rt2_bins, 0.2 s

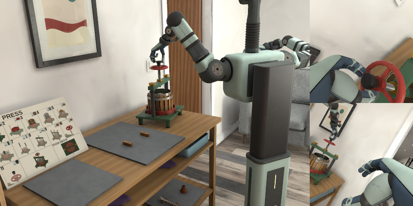R 428 -295 353, 6 66 -75, 59 58 56, 60, tips 13 3 105, 20 76 105, 5 76 105, -8 34 55. L 505 315 379, -1 1 -100, -76 -65 1, 40, tips 12 -13 104, 20 -65 105, 5 -66 105, -8 -34 55. Base. Camera -1069 942 643, 89 -34 -30, -37 -93 -5

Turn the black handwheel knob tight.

0 128 127 128 128 128 128 63 128 128 128 128 128 128 128 128 128 128 128 128 127 128 128 129 126 209 157 128 125 128 128 131 128 128 132 128 128 128 128 128 128 128
